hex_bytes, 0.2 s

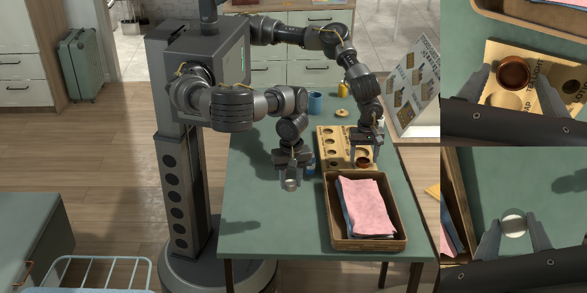R 156 929 1153, 0 100 0, -99 0 -13, 37. L 443 1029 1396, 0 100 0, -100 0 6, 66. Base. Camera 1081, -3 56 83, 100 6 0

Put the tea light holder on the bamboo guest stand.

800800800800800800B087F67F773280080080065A800800800
